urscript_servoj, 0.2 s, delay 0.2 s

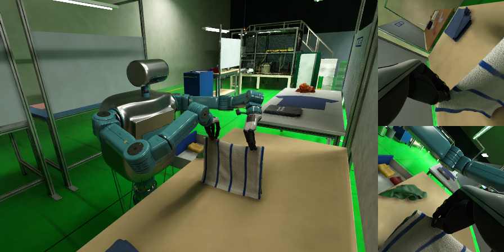R joints 89 16 -65 100 91 -62 -10, 429 103 1051, -1 26 -97, 0 97 26, 0, tips 16 35 125, 21 51 126, 4 49 126. L joints 97 31 -69 74 99 -67 -46, 625 99 1049, 28 -5 -96, -14 99 -9, 0, tips 16 -38 126, 22 -51 126, 6 -51 126. Torso joints 253. Base. Camera 886 -685 1435, -57 75 -34, 80 60 -3
servoj([1.5492, 0.2718, -1.1313, 1.7500, 1.5930, -1.0854, -0.1664]) # right
rq_move(255) # right
set_thumb([0.016, 0.035, 0.125]) # right
set_index([0.021, 0.051, 0.126]) # right
set_middle([0.004, 0.049, 0.126]) # right
servoj([1.6982, 0.5341, -1.2078, 1.2990, 1.7272, -1.1633, -0.7944]) # left
rq_move(255) # left
set_thumb([0.016, -0.038, 0.126]) # left
set_index([0.022, -0.051, 0.126]) # left
set_middle([0.006, -0.051, 0.126]) # left
set_torso([0.253])
set_base([0.000, 0.000, 0.0000])

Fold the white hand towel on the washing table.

servoj([1.5157, 0.1507, -1.1120, 1.6710, 1.5287, -0.9626, -0.1622]) # right
set_thumb([0.020, 0.075, 0.104]) # right
set_index([0.018, 0.025, 0.111]) # right
set_middle([0.005, 0.035, 0.117]) # right
servoj([1.7063, 0.6260, -1.1476, 1.2704, 1.7858, -1.2568, -0.8960]) # left
set_thumb([0.021, -0.080, 0.103]) # left
set_index([0.018, -0.023, 0.111]) # left
set_middle([0.005, -0.038, 0.118]) # left
